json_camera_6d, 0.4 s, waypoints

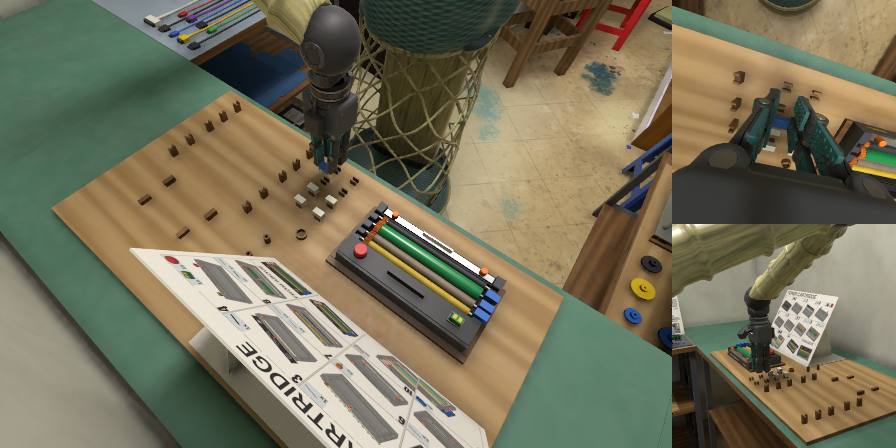R -11 -133 676, -1 52 85, 77 54 -33, 21. Camera 585, 1 -52 -85
{"arm": {"position": [-0.011, -0.133, 0.676], "rotation": [0.634, -0.655, 0.410, 0.773, 0.545, -0.326], "gripper": 0.021}}

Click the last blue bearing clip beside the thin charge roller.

{"arm": {"position": [0.101, -0.058, 0.611], "rotation": [0.627, -0.660, 0.412, 0.779, 0.539, -0.322], "gripper": 0.000}}
